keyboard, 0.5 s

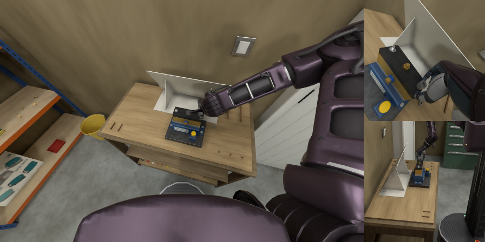R 86 460 335, 0 100 -1, -2 1 100, 19, tips 13 18 105, 12 61 105, 5 36 62, -8 34 55, -18 33 49. Base. Head 0 57. Camera 654, 0 84 54, 100 0 0

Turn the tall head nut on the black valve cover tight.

> d1 s1 q49 x1 ring 0 0 1
